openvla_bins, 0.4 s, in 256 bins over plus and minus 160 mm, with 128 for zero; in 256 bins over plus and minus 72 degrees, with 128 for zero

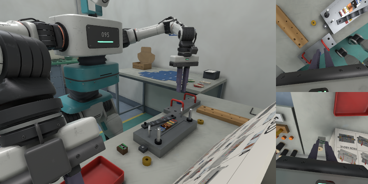R -67 209 174, 31 95 0, 73 -24 64, 25. L 218 -13 744, 0 95 32, -96 8 -26, 18. Base. Camera 344, 1 -95 -32

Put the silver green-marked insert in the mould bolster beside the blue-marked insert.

148 73 160 135 155 141 0 128 128 128 128 128 128 35 128 128 128
